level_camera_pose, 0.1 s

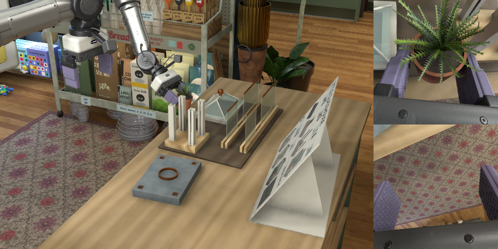R -233 450 1095, 0 100 0, -61 0 -79, 94. L -27 735 1570, 66 56 -49, -60 0 -80, 55. Base. Camera 840, 0 47 88, 100 1 0
R442613524500600500439500421094 L493684643566556451440500420055 B500500500

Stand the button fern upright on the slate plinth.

L487676638564556448437500422041
